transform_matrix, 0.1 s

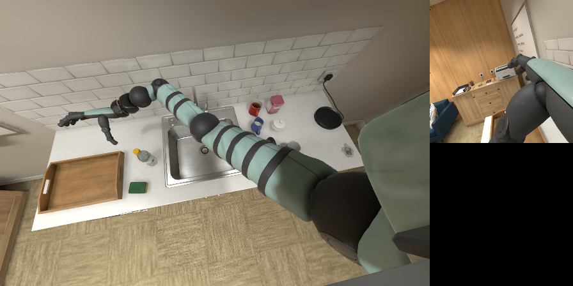R 598 -346 426, 53 71 -46, 85 -44 31, 96, tips 16 -38 107, 29 132 104, 5 134 105, -19 133 102, -45 125 81. Base. Camera 190 -55 902, -7 -36 -93, -98 18 0
matrix: -0.016 0.846 0.533 0.598 0.554 -0.436 0.709 -0.346 0.832 0.307 -0.462 0.426; gripper: 0.096; thumb: 0.016 -0.038 0.107; index: 0.029 0.132 0.104; middle: 0.005 0.134 0.105; ring: -0.019 0.133 0.102; little: -0.045 0.125 0.081
base: 0.000 0.000 0.000

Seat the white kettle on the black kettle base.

thumb: 0.015 -0.038 0.106; middle: 0.005 0.133 0.105; little: -0.044 0.125 0.082
base: -0.033 0.000 0.000
